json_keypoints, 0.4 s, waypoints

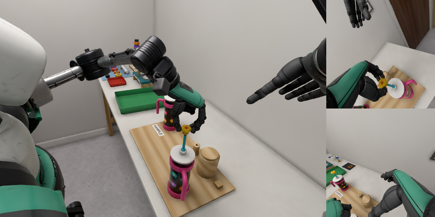R 541 -218 431, 1 58 -82, 100 -2 0, 96, tips 15 -12 123, 21 106 124, 4 106 125, -13 107 122, -28 104 102. L 449 -85 291, 1 3 -100, -87 50 0, 22, tips 15 -27 124, 24 -64 125, 6 -64 125, -10 -42 56, -22 -42 51. Camera 156 -356 593, 52 67 -53, 81 -59 4
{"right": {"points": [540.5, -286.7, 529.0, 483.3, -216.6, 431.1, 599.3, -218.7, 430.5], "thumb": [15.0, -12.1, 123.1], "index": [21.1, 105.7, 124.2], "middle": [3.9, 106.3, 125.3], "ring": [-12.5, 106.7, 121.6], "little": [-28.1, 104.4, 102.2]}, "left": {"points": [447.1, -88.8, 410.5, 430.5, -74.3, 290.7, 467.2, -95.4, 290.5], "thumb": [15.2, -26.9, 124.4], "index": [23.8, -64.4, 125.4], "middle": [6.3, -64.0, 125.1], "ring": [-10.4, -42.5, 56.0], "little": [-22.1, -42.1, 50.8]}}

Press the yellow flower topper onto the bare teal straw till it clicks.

{"right": {"points": [540.5, -286.9, 528.9, 483.3, -216.8, 431.0, 599.3, -218.9, 430.5]}, "left": {"points": [447.0, -88.9, 399.3, 436.7, -78.0, 279.4, 460.6, -91.7, 279.3], "thumb": [16.2, -44.1, 119.9], "index": [22.9, -55.8, 122.3], "middle": [5.8, -55.3, 121.9], "ring": [-10.6, -42.7, 55.9], "little": [-21.7, -42.1, 50.6]}}
